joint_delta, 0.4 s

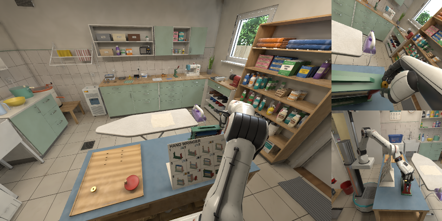R joints 43 35 76 -1 37 -23, 646 -490 205, -1 0 -100, 82 -57 0, 22, tips 21 45 177, 33 87 178, 10 88 179, -14 60 88, -31 58 79. Torso joints 587. Base. Camera 29 135 816, 83 -18 -53, -21 -98 0

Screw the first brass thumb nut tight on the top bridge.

R500500500500500501483t509502500i491503499m493493500r500500500l500500500 B500500500
